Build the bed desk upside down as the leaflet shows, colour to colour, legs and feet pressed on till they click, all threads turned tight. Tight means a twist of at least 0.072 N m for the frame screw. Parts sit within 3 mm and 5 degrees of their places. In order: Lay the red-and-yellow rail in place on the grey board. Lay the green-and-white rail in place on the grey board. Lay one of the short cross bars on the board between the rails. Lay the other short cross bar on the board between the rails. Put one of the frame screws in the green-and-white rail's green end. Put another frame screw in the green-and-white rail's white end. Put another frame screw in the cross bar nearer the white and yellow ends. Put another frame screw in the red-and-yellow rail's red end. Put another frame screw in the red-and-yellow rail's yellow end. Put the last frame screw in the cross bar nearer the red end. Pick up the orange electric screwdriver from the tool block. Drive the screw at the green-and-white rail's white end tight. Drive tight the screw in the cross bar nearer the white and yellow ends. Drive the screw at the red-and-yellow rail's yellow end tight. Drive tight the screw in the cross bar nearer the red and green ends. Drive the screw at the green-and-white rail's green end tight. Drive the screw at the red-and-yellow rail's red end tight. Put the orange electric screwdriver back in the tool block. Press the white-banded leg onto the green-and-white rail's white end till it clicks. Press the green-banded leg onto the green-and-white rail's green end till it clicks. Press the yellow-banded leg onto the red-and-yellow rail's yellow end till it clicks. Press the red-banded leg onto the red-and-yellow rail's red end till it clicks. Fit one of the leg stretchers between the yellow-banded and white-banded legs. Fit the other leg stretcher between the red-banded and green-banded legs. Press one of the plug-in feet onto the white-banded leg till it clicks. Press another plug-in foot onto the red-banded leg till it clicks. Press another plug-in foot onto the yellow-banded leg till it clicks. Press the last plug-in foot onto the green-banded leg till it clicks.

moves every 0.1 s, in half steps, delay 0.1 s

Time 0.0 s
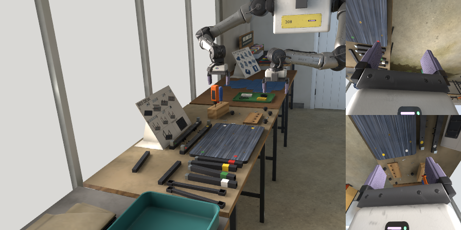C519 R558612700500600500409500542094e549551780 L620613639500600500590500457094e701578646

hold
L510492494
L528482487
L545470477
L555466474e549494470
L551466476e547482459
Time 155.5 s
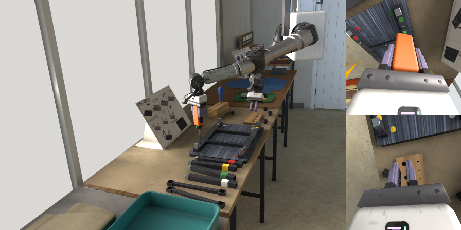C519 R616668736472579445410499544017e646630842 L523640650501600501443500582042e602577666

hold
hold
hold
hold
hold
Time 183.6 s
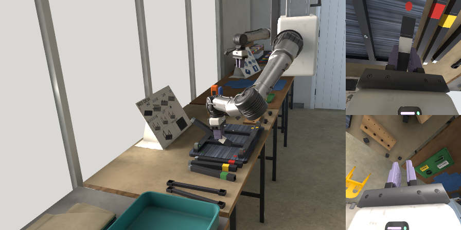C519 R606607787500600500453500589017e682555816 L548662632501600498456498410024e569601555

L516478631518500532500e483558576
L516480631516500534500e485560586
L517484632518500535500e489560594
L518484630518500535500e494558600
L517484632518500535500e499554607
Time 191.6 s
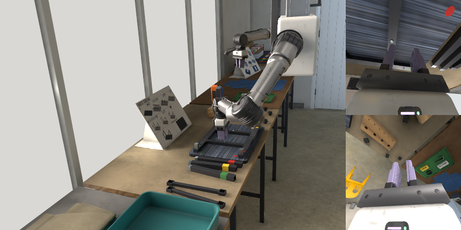C519 R606606786500600500453500589017e682555816 L553671637510599497460502408038e569607561

L476512370482500462500
L478512372482498462500
L478512372482498462500
L479510386484500466500
L482508401487500472500
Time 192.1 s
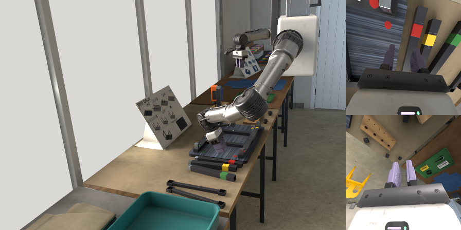C519 R606606786500600500453500589017e682555816 L547674604542589483461501408038e570598552

L488506429491500480500
L492504450493500487500
L494504469495500491500
L497502482
L498502493497500497500
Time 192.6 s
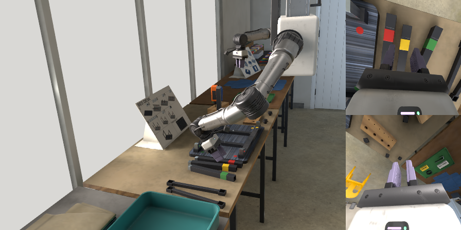C519 R606606787500600500453500589017e682555816 L545675592553582479461501408038e570597551

L500500497
hold
hold
hold
L500524500e495506509
L500548500
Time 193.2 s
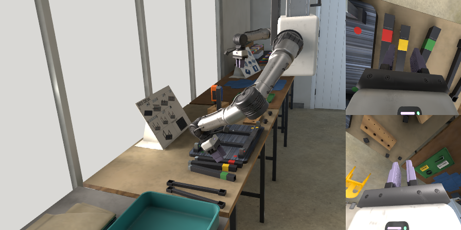C519 R606606786500600500453500589017e682555816 L545676591553582478461500408038e570597552

L502558501
L502550501
L500528500
L500510500
hold
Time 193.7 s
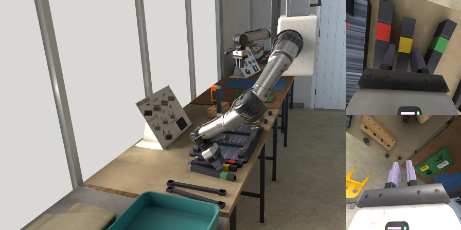C519 R606606787500600500453500589017e682555816 L545687591553582478461500408038e569602556

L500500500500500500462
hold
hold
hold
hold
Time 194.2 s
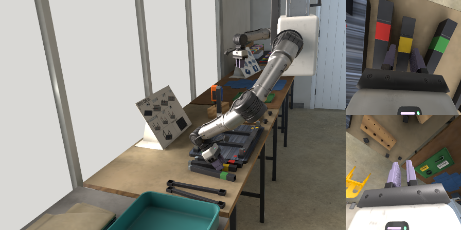C519 R606606787500600500453500589017e682555816 L545687591553582478461500408027e569602556

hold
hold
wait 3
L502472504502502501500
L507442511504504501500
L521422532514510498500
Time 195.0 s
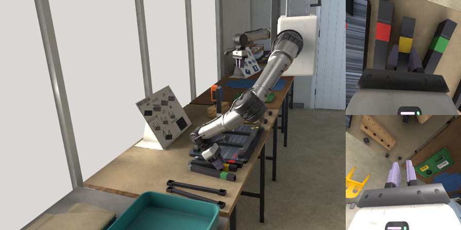C519 R606606787500600500453500589017e682555816 L545683592553582478460501408025e570600553

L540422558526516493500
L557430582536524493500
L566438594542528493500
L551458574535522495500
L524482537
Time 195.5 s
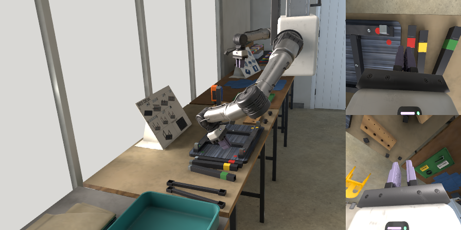C519 R606606787500600500453500589017e682555816 L557665610553584490445526421000e572595549

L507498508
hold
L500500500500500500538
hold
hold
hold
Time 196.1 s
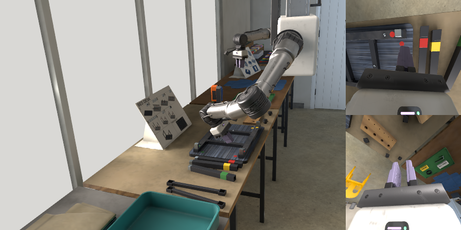C519 R606606787500600500453500589017e682555816 L559664612553584493443529423000e572596549

hold
hold
hold
hold
hold
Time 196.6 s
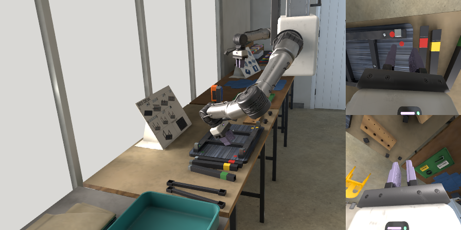C519 R606606787500600500453500589017e682555816 L559664612553584493443529423038e572596549

hold
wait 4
L489508476496500502506
L476516450490498502500
L466524421483496505500
L459528408479496507500
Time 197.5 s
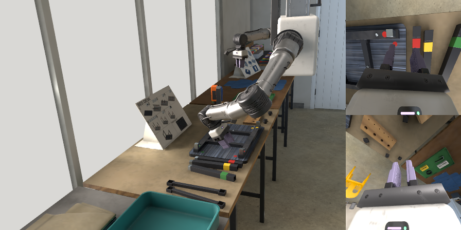C519 R606606786500600500453500589017e682555816 L554667603552585488444523420043e573594547

L455530397477498507500
L452530397478500505500
L456524408479500504500
L462518426481500505500
L473514447485502503500
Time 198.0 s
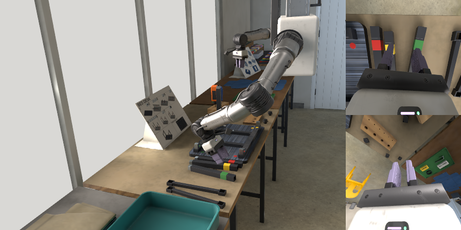C519 R606606786500600500453500589017e682555816 L543674579549583473444506417044e573592545

L482510465490502502500
L489506478493502502500
L491504485
L496502492497500500500
hold
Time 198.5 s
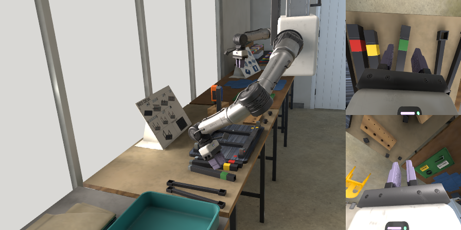C519 R606606787500600500453500589017e682555816 L540675573547582468444500417044e573592546

hold
hold
hold
L500526500
L502548501
L503558503
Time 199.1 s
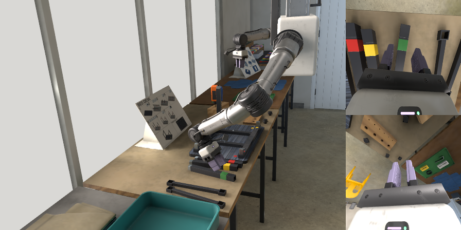C519 R606607786500600500453500589017e682555816 L541680573547582467444500417044e572595548

L502548501
L498528499
L498510499
hold
L500500500500500500460
L500500500500500500460
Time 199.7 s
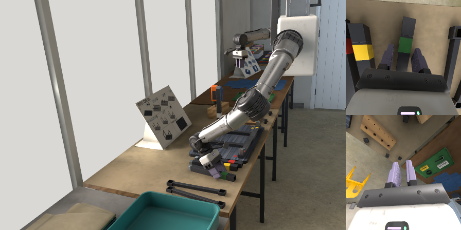C519 R606606786500600500453500589017e682555816 L541687573547582467444500417044e572599551

L500500500500500500460
hold
L500500500500500500462
hold
hold
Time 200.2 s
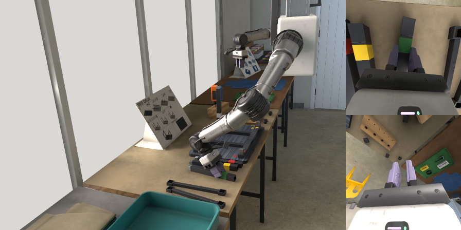C519 R606606787500600500453500589017e682555816 L541687573547582467444500417024e572599551

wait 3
L500474503503500500500
L498446509508502499500
L490434528527508496500
L483438553547514492500e498466480
L480448573562520493500e493474489
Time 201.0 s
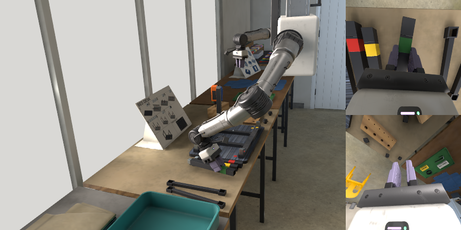C519 R606607786500600500453500589017e682555816 L540677577548584476441511420024e572593546

L477456579568526495500
L475462582570530500500
L474462584569532504500
L472464586568532508500
L474466584565534511500
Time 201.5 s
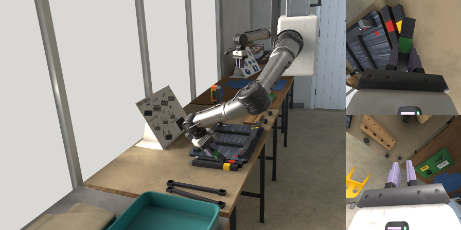C519 R606606787500600500453500589017e682555816 L534666598548586516424550457024e571592547

L473468581563536517500
L472468580562534522500
L472468580562534525500
L472468580561532529500
L469470580561528533500
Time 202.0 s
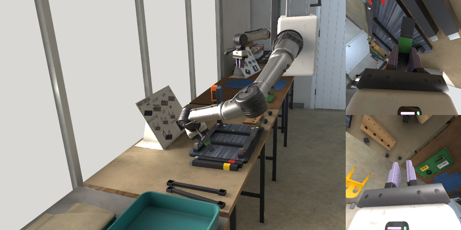C519 R606606786500600500453500589017e682555816 L526657619544576548411544512024e569597552

L469474577559524535500
L469482567552520531500
L473490556541516528500
L481502539528510520500
L490512522517506514500
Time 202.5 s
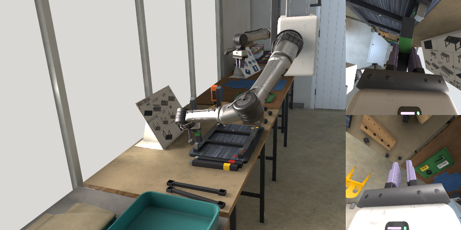C519 R606606787500600500453500589017e682555816 L519653636536560572409506541024e569606560

L495518509508502506500
L497514503
L499508502
L500502500500500500500
hold
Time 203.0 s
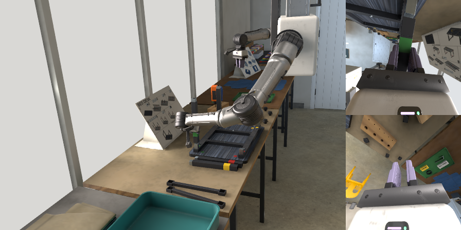C519 R606606787500600500453500589017e682555816 L518656638535558574409500542024e569608562

hold
L498500499
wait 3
L499502502
L499506502
L499510502501502498500
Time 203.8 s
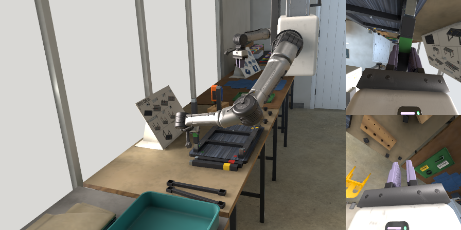C519 R606606787500600500453500589017e682555816 L518657638535558574409500542024e569608563

L500510500
L500510500
L500510500
L500508500
hold
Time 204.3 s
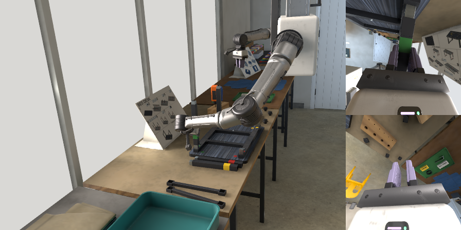C519 R606606787500600500453500589017e682555816 L518659638536557574410500543024e569610564

hold
L500514500e499500502
L500528500e498506509
L499532502e500510513
L500526503
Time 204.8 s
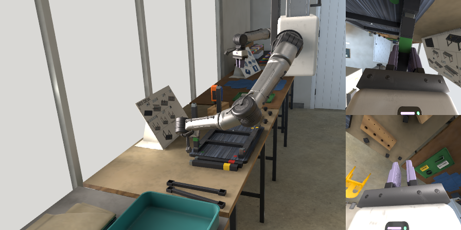C519 R606606787500600500453500589017e682555816 L518664638536557574410500543024e568611566

L500520503
L502524504
hold
L502522504499498502500
hold
hold
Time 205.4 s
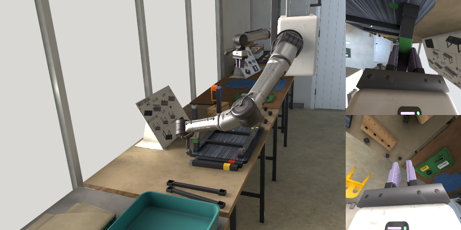C519 R606607786500600500453500589017e682555816 L518665638536556574410500544024e568611566

L502510501
L500498500
L498496499
hold
hold
hold
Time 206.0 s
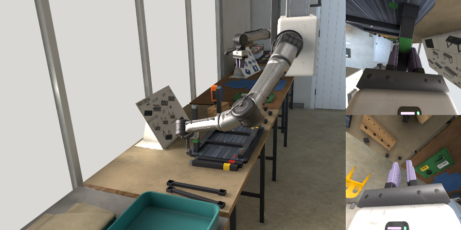C519 R606606787500600500453500589017e682555816 L518665638536556574410500544024e568611566

L500498500499498502520
L500500500
hold
hold
hold
hold
